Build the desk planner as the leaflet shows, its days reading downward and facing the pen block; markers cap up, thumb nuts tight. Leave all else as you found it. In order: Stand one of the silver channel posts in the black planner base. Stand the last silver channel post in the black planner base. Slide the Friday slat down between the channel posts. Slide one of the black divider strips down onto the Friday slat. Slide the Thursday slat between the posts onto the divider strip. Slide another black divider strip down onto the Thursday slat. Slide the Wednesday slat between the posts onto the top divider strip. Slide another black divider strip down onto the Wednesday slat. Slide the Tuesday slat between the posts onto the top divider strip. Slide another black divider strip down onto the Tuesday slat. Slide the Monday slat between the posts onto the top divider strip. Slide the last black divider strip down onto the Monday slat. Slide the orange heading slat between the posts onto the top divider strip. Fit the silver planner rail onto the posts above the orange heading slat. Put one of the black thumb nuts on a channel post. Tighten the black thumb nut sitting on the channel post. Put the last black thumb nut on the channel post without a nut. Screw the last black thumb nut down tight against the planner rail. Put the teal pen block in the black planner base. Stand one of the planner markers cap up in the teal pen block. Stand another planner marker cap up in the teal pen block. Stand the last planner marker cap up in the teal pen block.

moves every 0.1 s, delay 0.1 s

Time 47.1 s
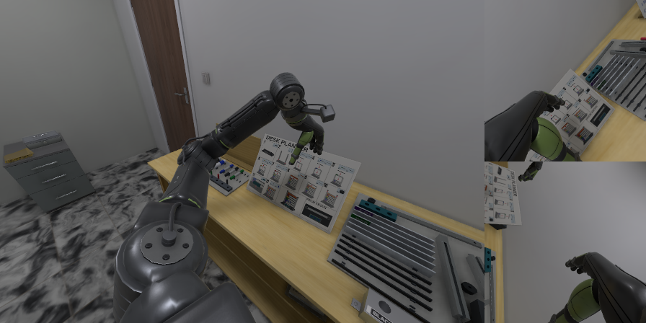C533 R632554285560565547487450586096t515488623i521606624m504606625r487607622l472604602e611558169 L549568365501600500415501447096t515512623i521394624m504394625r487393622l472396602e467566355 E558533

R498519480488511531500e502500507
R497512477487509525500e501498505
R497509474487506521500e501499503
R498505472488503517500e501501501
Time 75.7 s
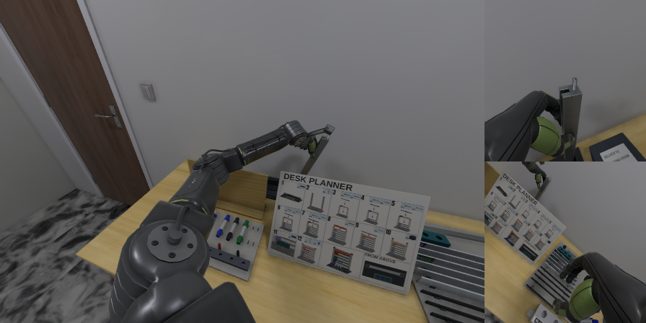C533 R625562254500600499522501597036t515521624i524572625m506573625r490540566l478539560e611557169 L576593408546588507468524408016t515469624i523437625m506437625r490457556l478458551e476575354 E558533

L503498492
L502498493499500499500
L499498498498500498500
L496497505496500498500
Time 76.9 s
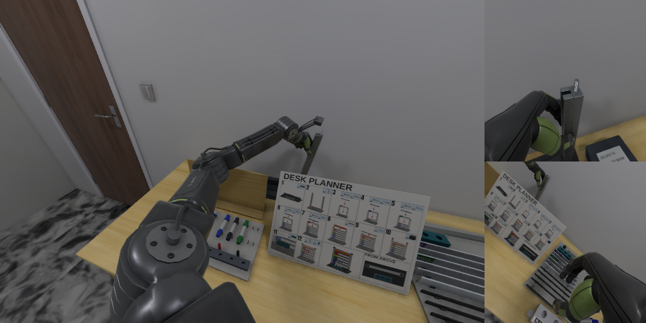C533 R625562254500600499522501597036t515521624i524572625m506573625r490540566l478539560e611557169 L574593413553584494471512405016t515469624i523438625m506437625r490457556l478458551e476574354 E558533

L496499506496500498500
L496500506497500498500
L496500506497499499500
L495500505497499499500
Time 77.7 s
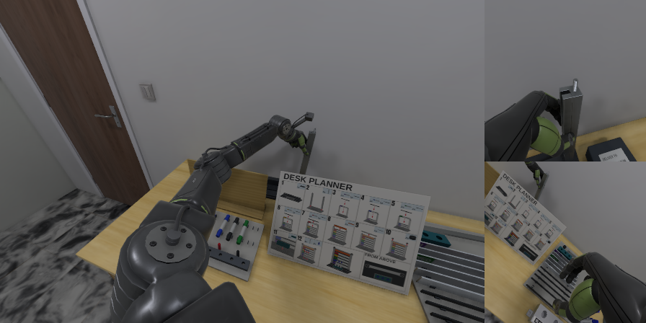C533 R625562254500600499522501597036t515521624i524572625m506573625r490540566l478539560e611557169 L571594418557581487472505404016t515469624i523438625m506437625r490457556l478458551e477574354 E558533

L499503499
L499507500
L499509500
L499508499
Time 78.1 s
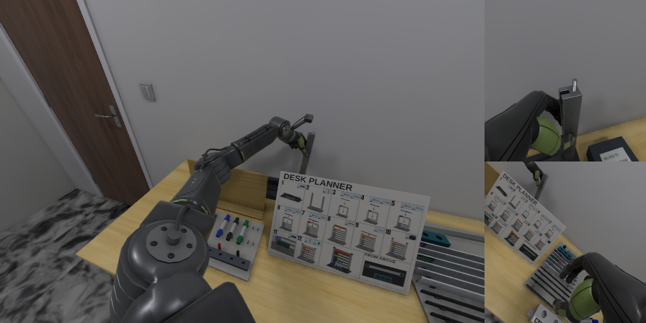C533 R625562254500600499522501597036t515521624i524572625m506573625r490540566l478539560e611557169 L571596418557581487472505404016t515469624i523438625m506437625r490457556l478458551e477574354 E558533

L499507498
L499504498
L500502499
L500502499
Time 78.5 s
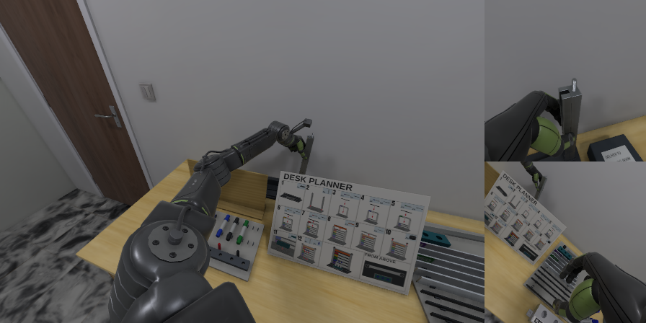C533 R625562254500600499522501597036t515521624i524572625m506573625r490540566l478539560e611557169 L571600419557581487472505404016t515469624i523438625m506437625r490457556l478458551e477576353 E558533

L500501498
hold
L499500498
hold
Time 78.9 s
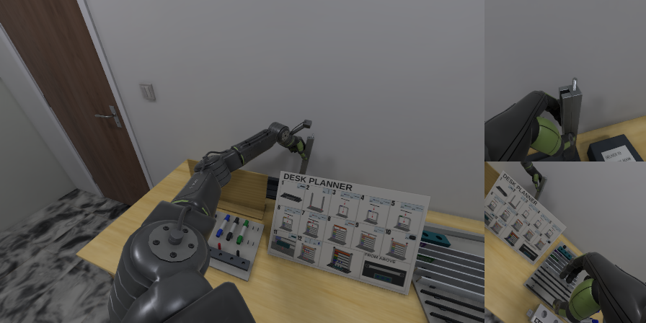C533 R625562254500600500522500597036t515521624i524572625m506573625r490540566l478539560e611557170 L571600419557581488472505404016t515469624i523437625m506438625r490457556l478458551e477576353 E558533

Lt502482494i499509497m500509496
Lt500494498i500503499m500503499
Lt500501500i500499500m500499500
Lt500503500i500497500m500497500
Lt500504500i500495500m500495500
Lt500509500i500490500m500491500r500500503l500502504
Lt500507500i500494500m500493500r500501503l500501503
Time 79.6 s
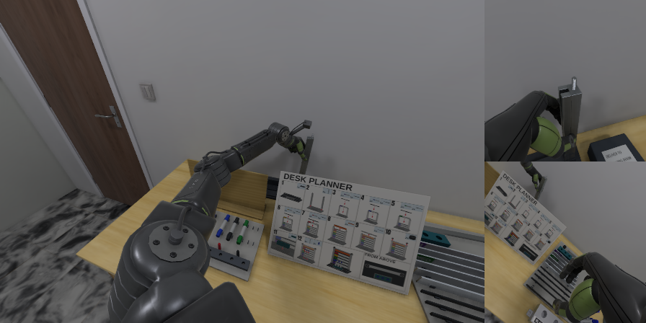C533 R625562254500600499522501597036t515521624i524572625m506573625r490540566l478539560e611557170 L571601419557581487472505404023t515472624i523434625m506434625r490457556l478458551e477576353 E558533

Lm500496500r500502507l501502506
Lr500501504l501500503
Ll500500503
Lr500500502l500500502
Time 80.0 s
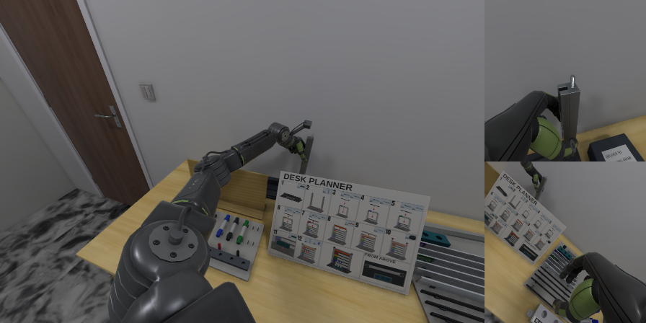C533 R625562254500600499522501597036t515521624i524572625m506573625r490540566l478539560e611557170 L571601419557581487472505404036t515479624i523428625m506427625r490459562l479460556e477576353 E558533

hold
L499498499r500500502
L493495501r500500502l500500501
L485490503
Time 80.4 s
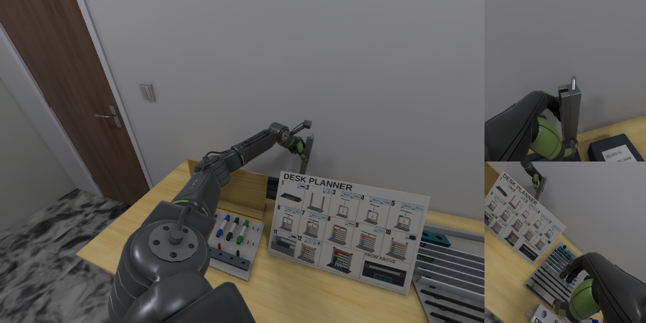C533 R625562254500600499522501597036t515521624i524572625m506573625r490540566l478539560e611557170 L571601419557581487472505404036t515479624i523428625m506427625r490459564l478460558e477576353 E558533

L479487504
L477484503r500501501
L476478493l501501501
L477471480
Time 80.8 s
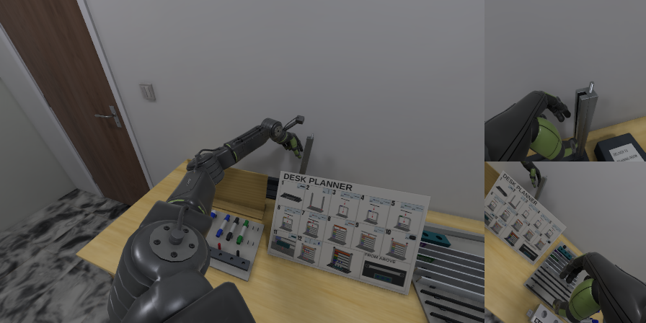C533 R625562254500600499522501597036t515521624i524572625m506573625r490540566l478539560e611557170 L563596421557581488472505404036t515479624i523428625m506427625r490459565l478460559e471574354 E558533

L481466467
L486465460
L494468456
L501473457
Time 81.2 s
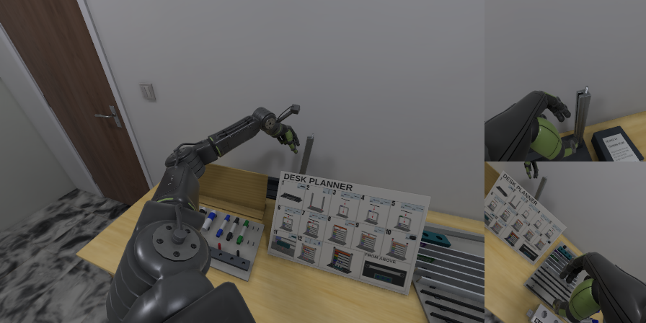C533 R625562254500600499522501597036t515521624i524572625m506573625r490540566l478539560e611557170 L555583409557581488472505404036t515479624i523428625m506427625r490460566l479461560e457569353 E558533

L503480466
L503486477
L501492488
L500496495
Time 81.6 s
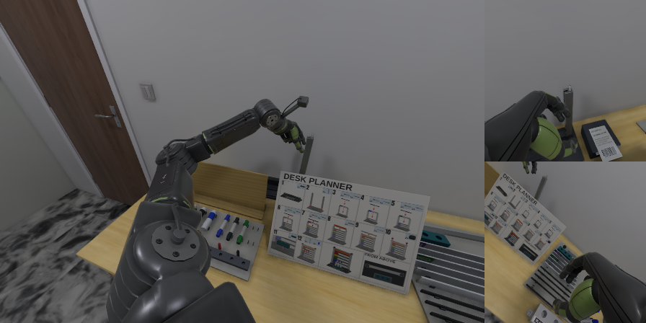C533 R626562254500600499522501597036t515521624i524572625m506573625r490540566l478539560e611557170 L555575395557581488472505404036t515479624i523428625m506427625r490460566l479461560e453566352 E558533

hold
hold
hold
hold
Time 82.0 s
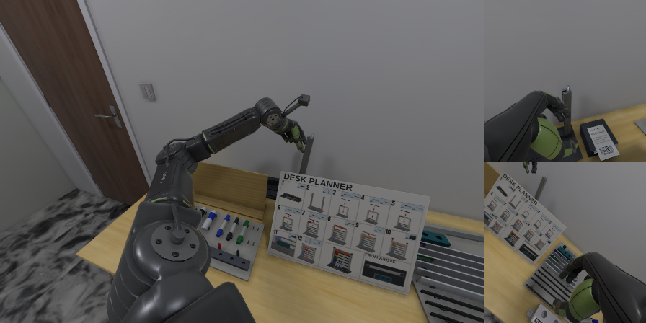C533 R625562254500600499522501597036t515521624i524572625m506573625r490540566l478539560e611557170 L555574394557581487472505404036t515479624i523428625m506427625r490460566l479461560e453566352 E558533

hold
B504495499
B510488497
B517479495
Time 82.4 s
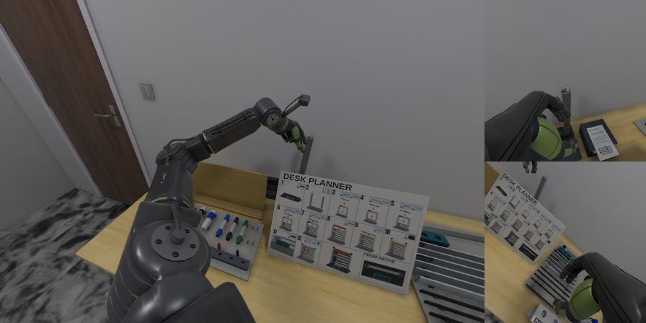C533 R626562254500600499522501597036t515521624i524572625m506573625r490540566l478539560e612557170 L556574393557581487472505404036t515479624i523428625m506427625r490460566l479461560e454566352 E558533

B523470493
B529462491
B534457490
B537453489
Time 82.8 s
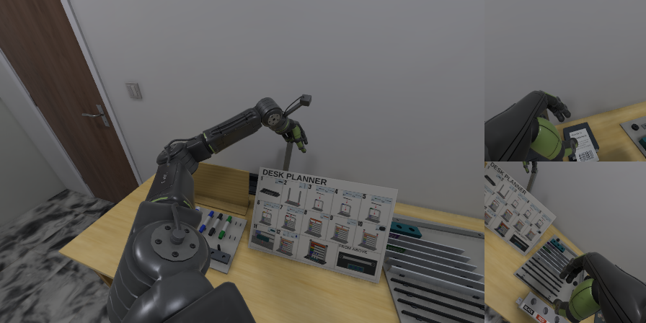C533 R626562253500600500522500597036t515521624i524572625m506573625r490540566l478539560e609557170 L556574393557581487472505404036t515479624i523428625m506427625r490460566l479461560e452566353 E558533

B539450488
B540448487
B540449487
B539450488
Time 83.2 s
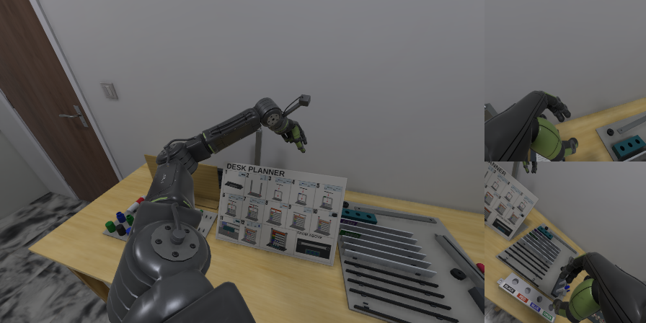C533 R626562254500600499522501597036t515521624i524572625m506573625r490540566l478539560e608557171 L556574393557581487472505404036t515479624i523428625m506427625r490460566l479461560e450566353 E558533

B537453489
B532458490
B528465491
B522472493
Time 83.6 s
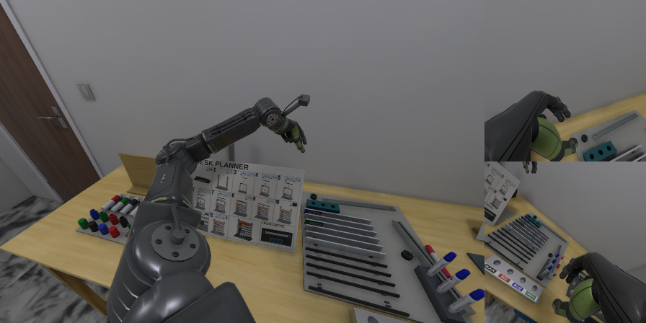C533 R625563254499600500522500597036t515521624i524572625m506573625r490540566l478539560e608557171 L555574393556582487472505404036t515479624i523428625m506427625r490460566l479461560e449566353 E558533

B516480495
B509488498
B504495499
B505495499
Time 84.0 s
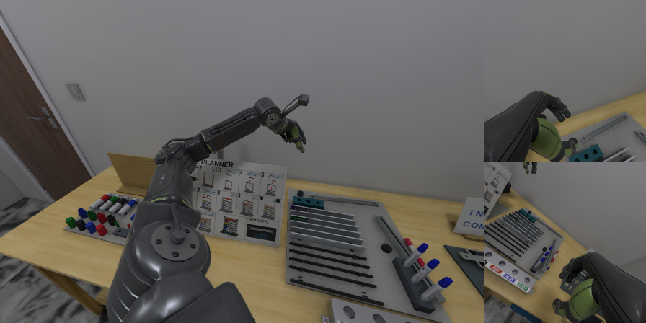C533 R625563254499600500522500597036t515521624i524572625m506573625r490540566l478539560e610557170 L555574394556582487472505404036t515479624i523428625m506427625r490460566l479461560e451566353 E558533

B512488497
B521478494
B529470492
B535464491
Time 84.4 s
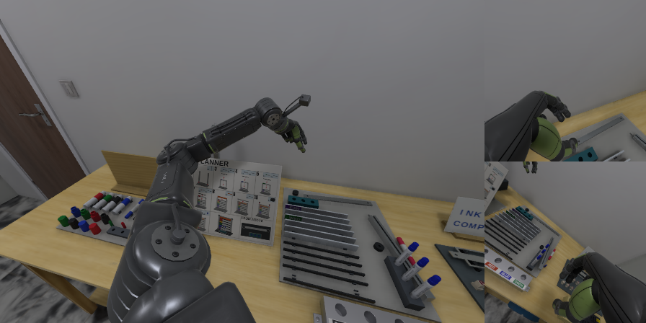C533 R626561253501600499522501597036t515521624i524572625m506573625r490540566l478539560e612557170 L557574393557581487472505404036t515479624i523428625m506427625r490460566l479461560e454566352 E558533

B539459490
B542456488
B544454488
B545453488
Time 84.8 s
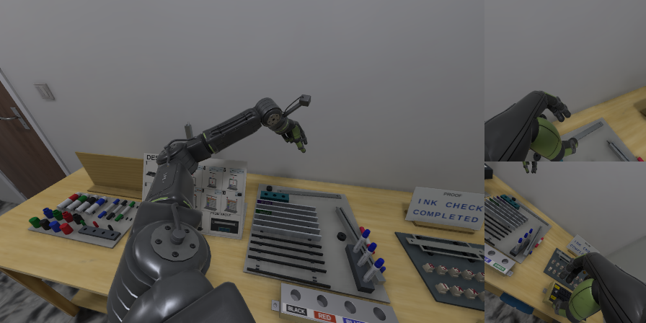C533 R626562254500600500522501597036t515521624i524572625m506573625r490540566l478539560e608557171 L556574393557581487472505404036t515479624i523428625m506427625r490460566l479461560e450566353 E558533

B545453488
B544454488
B541457489
B537461490
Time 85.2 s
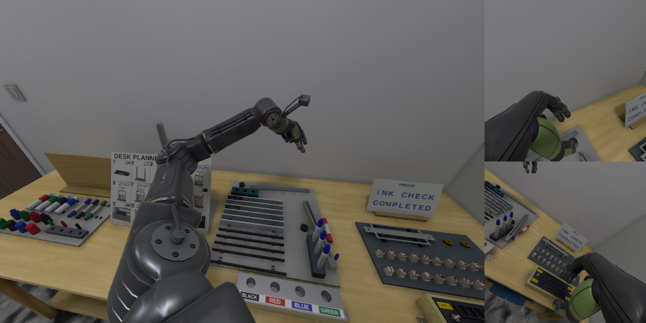C533 R625563254500600499522501597036t515521624i524572625m506573625r490540566l478539560e608557171 L555574394557581487472505404036t515479624i523428625m506427625r490460566l479461560e449566353 E558533

B532467491
B526473493
B519480495
B511488497
